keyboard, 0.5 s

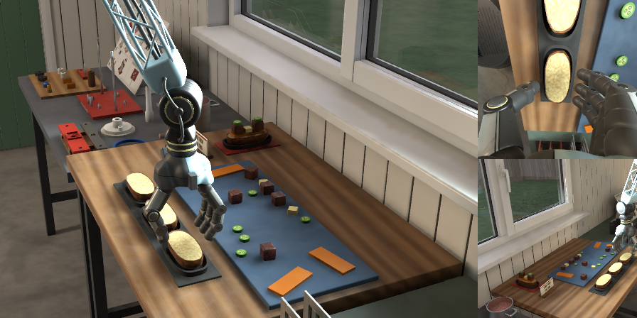R -111 722 1231, -1 100 0, 91 1 41, 67, tips 0 -46 176, 30 44 178, 0 44 178, -30 44 178. Base. Camera 800, 0 42 91, 100 0 0

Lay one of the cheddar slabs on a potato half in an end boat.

> z75 thumb 0 -43 1 index 0 71 -14 middle 0 39 2 ring 0 71 -14
